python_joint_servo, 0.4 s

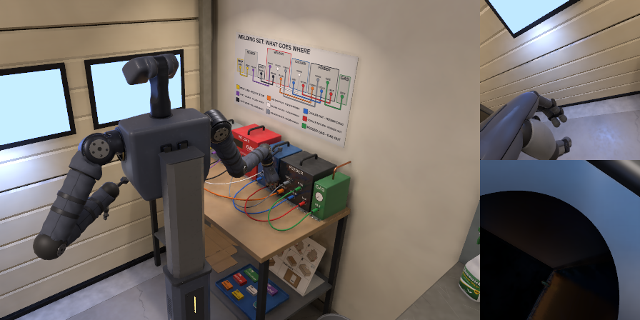R joints 17 28 56 55 -14 -86 118, 307 -710 869, 43 -11 -90, -90 -10 -42, 9, tips 9 36 123, 23 60 125, 4 60 125, -10 43 56, -22 42 51. L joints -26 40 -37 143 -29 -83 85, 290 201 986, 16 -11 -98, -87 -49 -9, 23, tips 15 -28 124, 23 -66 125, 6 -66 125, -10 -40 66, -21 -39 59. Torso joints 885. Base. Camera -1167 476 1938, 75 -50 -44, -54 -84 3
right.servo_j([0.301, 0.491, 0.982, 0.960, -0.243, -1.499, 2.064])
right.gripper.move(0.009)
right.move_thumb(0.009, 0.036, 0.123)
right.move_index(0.023, 0.060, 0.125)
right.move_middle(0.004, 0.060, 0.125)
right.move_ring(-0.010, 0.043, 0.056)
right.move_little(-0.022, 0.042, 0.051)
left.servo_j([-0.450, 0.692, -0.644, 2.498, -0.505, -1.449, 1.481])
left.gripper.move(0.023)
left.move_thumb(0.015, -0.028, 0.124)
left.move_index(0.023, -0.066, 0.125)
left.move_middle(0.006, -0.066, 0.125)
left.move_ring(-0.010, -0.040, 0.066)
left.move_little(-0.021, -0.039, 0.059)
torso.move(0.885)
base.move(0.000, 0.000, 0.000)

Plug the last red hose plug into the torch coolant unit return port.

right.servo_j([0.290, 0.474, 0.984, 0.992, -0.248, -1.498, 2.069])
right.gripper.move(0.000)
right.move_thumb(0.017, 0.061, 0.113)
right.move_index(0.022, 0.046, 0.120)
right.move_middle(0.005, 0.046, 0.119)
left.servo_j([-0.450, 0.690, -0.646, 2.498, -0.507, -1.449, 1.481])
left.gripper.move(0.024)
left.move_little(-0.022, -0.039, 0.059)
